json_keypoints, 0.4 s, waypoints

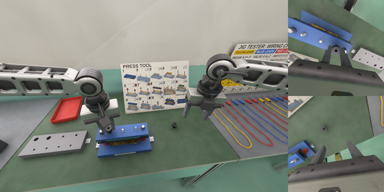R 370 -247 158, 0 0 -100, -24 -97 0, 68. L 366 108 135, 0 0 -100, -21 98 0, 27. Base. Camera 125 -9 476, 78 -8 -62, -10 -99 0
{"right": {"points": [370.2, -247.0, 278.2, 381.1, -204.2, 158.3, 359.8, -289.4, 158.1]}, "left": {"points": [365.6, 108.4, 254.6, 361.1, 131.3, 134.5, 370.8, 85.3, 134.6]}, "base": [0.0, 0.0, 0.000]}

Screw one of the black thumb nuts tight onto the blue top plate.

{"right": {"points": [370.5, -245.8, 278.9, 381.5, -203.4, 158.9, 359.9, -288.5, 158.9]}, "left": {"points": [366.0, 109.1, 254.7, 366.2, 127.6, 134.7, 366.5, 90.3, 134.7]}, "base": [0.1, -0.1, 0.000]}
